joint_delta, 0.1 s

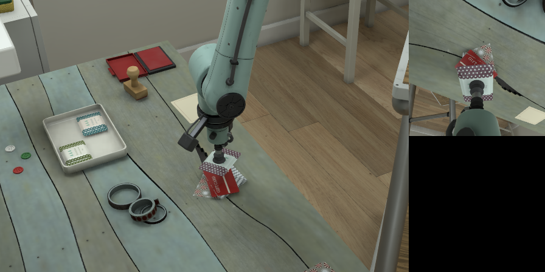R joints 59 56 1 109 -3 15 -56, 468 -525 55, 0 -1 -100, 0 -100 1, 0. Camera 1395 -155 872, -73 -31 -60, -35 93 -6

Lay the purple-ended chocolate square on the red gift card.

R501517500492498491500500
